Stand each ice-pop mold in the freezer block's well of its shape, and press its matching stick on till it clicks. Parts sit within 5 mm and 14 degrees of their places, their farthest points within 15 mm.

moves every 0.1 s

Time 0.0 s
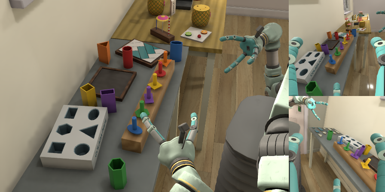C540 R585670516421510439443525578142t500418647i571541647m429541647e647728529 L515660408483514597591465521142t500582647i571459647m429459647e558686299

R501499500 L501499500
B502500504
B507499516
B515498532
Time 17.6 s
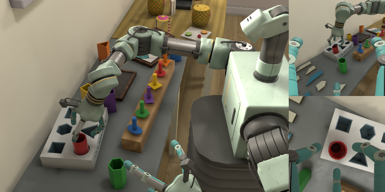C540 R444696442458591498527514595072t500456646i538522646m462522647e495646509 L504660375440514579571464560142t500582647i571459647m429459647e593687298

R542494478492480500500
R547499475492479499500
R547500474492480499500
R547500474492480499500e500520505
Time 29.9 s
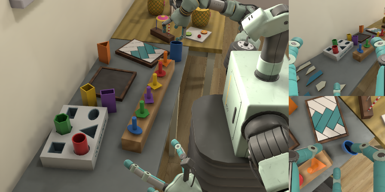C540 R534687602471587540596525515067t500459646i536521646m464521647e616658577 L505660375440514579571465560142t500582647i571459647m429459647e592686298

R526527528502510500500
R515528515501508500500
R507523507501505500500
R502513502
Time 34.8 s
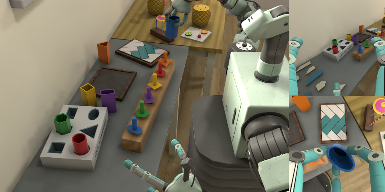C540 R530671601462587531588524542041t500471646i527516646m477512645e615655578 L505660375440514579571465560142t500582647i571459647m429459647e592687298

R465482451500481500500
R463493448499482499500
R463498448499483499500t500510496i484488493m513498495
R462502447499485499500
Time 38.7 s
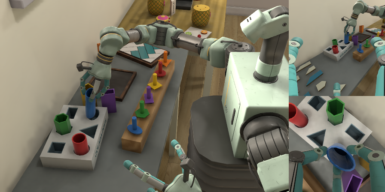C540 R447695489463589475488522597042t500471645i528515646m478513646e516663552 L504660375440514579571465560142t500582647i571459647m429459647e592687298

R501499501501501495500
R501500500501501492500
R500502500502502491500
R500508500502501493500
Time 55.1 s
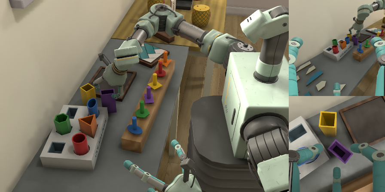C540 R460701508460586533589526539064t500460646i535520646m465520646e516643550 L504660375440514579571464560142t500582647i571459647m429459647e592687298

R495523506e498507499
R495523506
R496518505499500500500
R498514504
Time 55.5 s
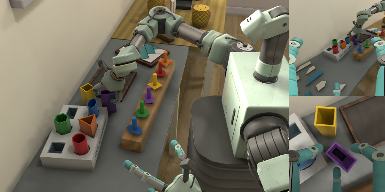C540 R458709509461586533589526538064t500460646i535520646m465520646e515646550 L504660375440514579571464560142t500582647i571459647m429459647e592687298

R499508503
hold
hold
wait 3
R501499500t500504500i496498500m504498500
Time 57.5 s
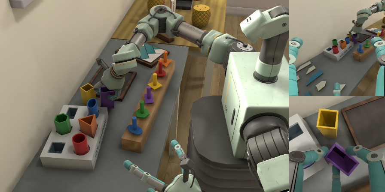C540 R457705510459586531586525544038t500473645i524515646m477511645e516645551 L504660375440514579571464560142t500582647i571459647m429459647e592687298

R502448501500480498500t500511496i484490493
R500444501500478498500i484489493m513495495
R495446498500477498500m513496495
R488451495500477498500
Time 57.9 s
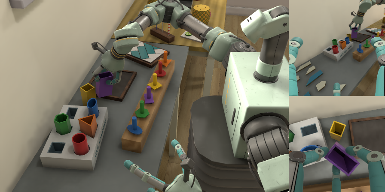C540 R456686509454587519572523565037t500473645i524515646m478511645e523636556 L505660375440514579571465560142t500582647i571459647m429459647e592687298

R480460490500477498500
R474468487500477498500
R467476483499477498500
R462482480499477499500i484488493m514497495
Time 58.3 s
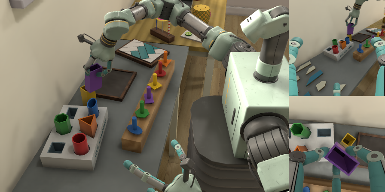C540 R446676504454588506552522583037t500473645i524515646m478512645e521632553 L504660375440514579571465560142t500582647i571459647m429459647e592687298

R458489478500477499500
R457496478500477499500
R460505480500477499500
R465513482500477499500
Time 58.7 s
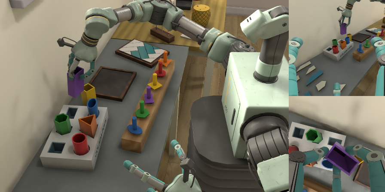C540 R431675495456589493527521594037t500473645i525514646m479512645e513633544 L504660375440514579571464560142t500582647i571459647m429459647e592687298

R473522486500477499500
R480529490500477499500
R487535495499478499500
R492538497499479499500
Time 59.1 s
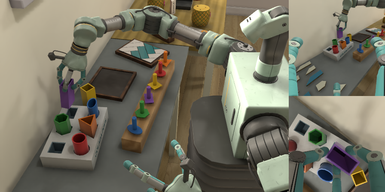C540 R424686491461590481501521598037t500473645i525514646m479512645e508640538 L504660375440514579571464560142t500582647i571459647m429459647e592687298

R496532500499484499500
R499523500500489499500
R501512501
hold
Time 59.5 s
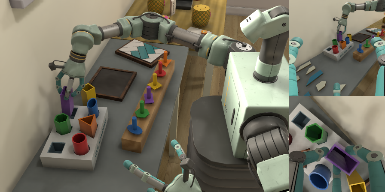C540 R423694491465591476489521597037t500473645i525514646m479512645e506646537 L504660375440514579571465560142t500582647i571459647m429459647e592687298

Rm513498495
hold
hold
R502499500501501499500
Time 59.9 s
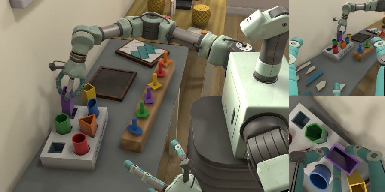C540 R423694491465591476489521597037t500474645i526514646m479512645e506646538 L504660375440514579571464560142t500582647i571459647m429459647e592687298

R501500500501502497500
R501500499502504494500
R501502499502505492500
R501507499502504494500
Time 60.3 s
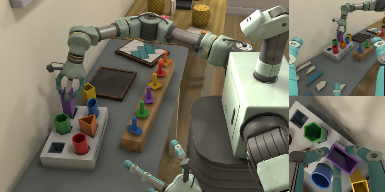C540 R423695491471593480495520598037t500474645i526514646m479513645e504645534 L504660375440514579571465560142t500582647i571459647m429459647e592687298

R501514500
R502523501t501509497i482490492m512498496
R502527501
R502526501
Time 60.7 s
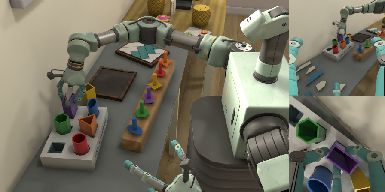C540 R423704490472594481496519598037t500474645i525514646m479513646e503648533 L504660375440514579571465560142t500582647i571459647m429459647e592687298

R501520501
R501512501
hold
hold
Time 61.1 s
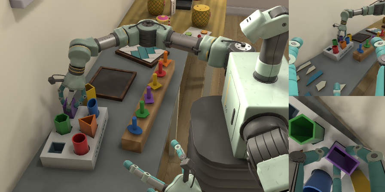C540 R423708490472594481496519598037t500474645i525514646m479513646e503651533 L504660375440514579571465560142t500582647i571459647m429459647e592687298

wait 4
Rt500504499i491494497m506499498
R502498501t500501500i499500500m501500500
R502497501t500499500i501501500m499501500
R502495501t500497500i502501500m497502500
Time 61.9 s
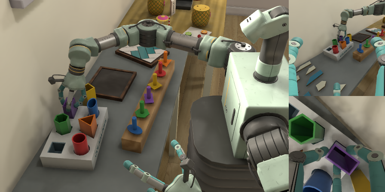C540 R423708490472594481496519598040t500473646i527515646m478513646e503651533 L504660375440514579571464560142t500582647i571459647m429459647e592687298

R501490501t500496500i502501500m496502500
R501483501500501500500t500491500i506504500m491505500
R502469502501502501500t500484501i513508500m484509501
R505459505501504503500i511507500
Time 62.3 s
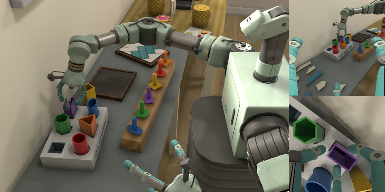C540 R423703491472594481497519598057t500463646i533519647m470518646e503648533 L504660375440514579571465560142t500582647i571459647m429459647e592687298

R516463519502508506500
R528477536503511509500t500496500
R537492549503513510500
R539499553503513510500
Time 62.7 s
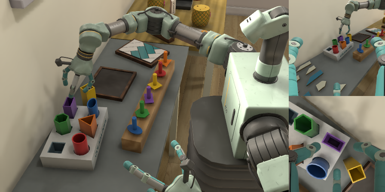C540 R430693500461591488507516599076t500454647i540523646m461523647e513643546 L504660374440514579571464560142t500582647i571459647m429459647e592687298

R537503550503513509500m499500500
R534505544503512509500
R525507532502509507500
R516508519501506505500
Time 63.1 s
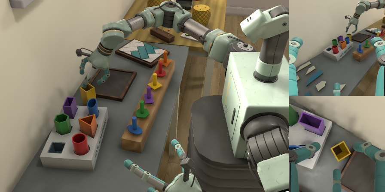C540 R442695517450587498520514597076t500454646i540523646m460523647e527645561 L505660375440514579571465560142t500582647i571459647m429459647e592687298

R507506508
R503503503
hold
hold
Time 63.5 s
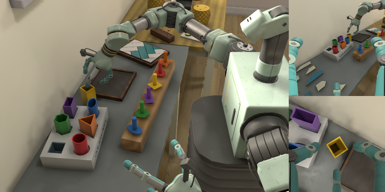C540 R443697519448586499522514597076t500454646i540523646m460523647e529646563 L504660375440514579571465560142t500582647i571459647m429459647e592687298

hold
R500504500
R498510500501500500500
R495519500
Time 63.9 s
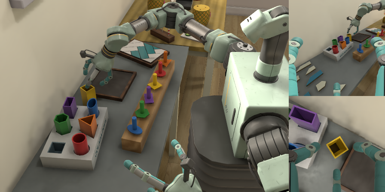C540 R443699519448586500522513597076t500454646i540523646m460523647e528647563 L505660375440514579571465560142t500582647i571459647m429459647e592687298

R492523500
R492526500
R492525500
R494522500
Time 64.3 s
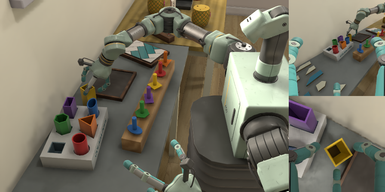C540 R439708519449586500522513597076t500454646i540523646m460523647e526651561 L504660375440514579571465560142t500582647i571459647m429459647e592687298

R496517500500499500500
R498509500
hold
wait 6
R501499500t500505500i496497500m505498500
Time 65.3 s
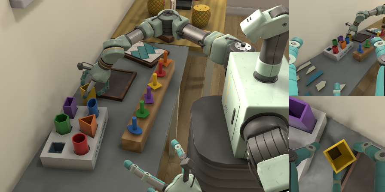C540 R438712519449586500521513597076t500454646i540523646m460523647e525654561 L504660375440514579571465560142t500582647i571459647m429459647e592687298

R501500500500501500500
Rt500505500m505497500
Rt500505500i496498500m504497500
R501499501t500505500i496498500m505497500
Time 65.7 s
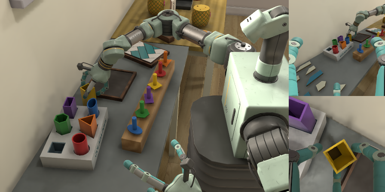C540 R438712519449586500522513597066t500459647i536520647m465520647e525654560 L504660375440514579571465560142t500582647i571459647m429459647e592687298

Rt500505500i496498500m505497500
Rt500505500i496498500m505497500
Rt500505500i496498500m505497500
Rt500501500i499499500m502499499
R501498500t500506498i493496498m508495497
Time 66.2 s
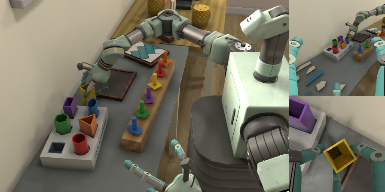C540 R438712519449586500522513597057t500464647i532519647m469518647e525654560 L504660375440514579571465560142t500582647i571459647m429459647e592687298

R501492500t500511497i486492496m514491495
R501484500500498500500t500514496i482490494m518489494
R501467500500496500500i484491495m517489494
R501453501500493500500
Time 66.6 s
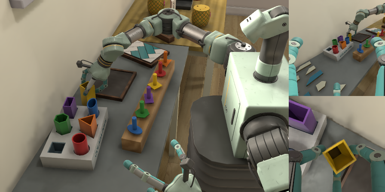C540 R438708519449586499520513597053t500465646i530517646m470517647e525652561 L504660375440514579571465560142t500582647i571459647m429459647e592687298

R500441499500491500500
R499437494500490499500i486491495
R496440480500489499500
R492448466500488499500
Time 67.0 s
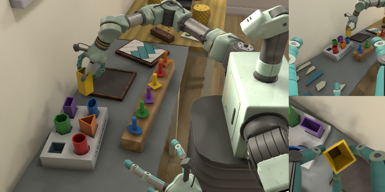C540 R437687516450586493509513599053t500465646i530517646m470517647e525642559 L505660375440514579571465560142t500582647i571459647m429459647e592687298

R488462452500487499500
R486474443501488499500
R485484438501488499500
R485490437500489499500
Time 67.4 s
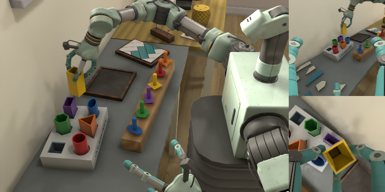C540 R432677497453587487494512599053t500465646i530517646m470517647e516635548 L504660375440514579571465560142t500582647i571459647m429459647e592687298

R484493437500490500500
R484495437500490500500
R484496436500490500500
R485497437500490499500
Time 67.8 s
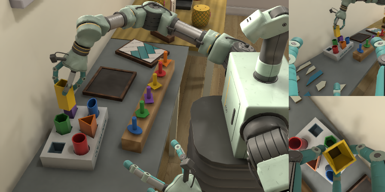C540 R426675475456588481482512598053t500465646i530517646m470517647e506633531 L504660375440514579571465560142t500582647i571459647m429459647e592687298

R485502438500489499500
R486508441500489499500
R488520450500488500500
R491530462500489500500
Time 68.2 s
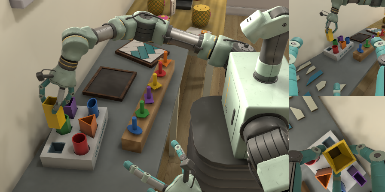C540 R421678453460588476469512594053t500465646i530517646m470517647e498635512 L504660374440514579571464560142t500582647i571459647m429459647e592687298

R494539477500490500500
R497542488500491500500
R499536496500493500500
R501526499500495500500
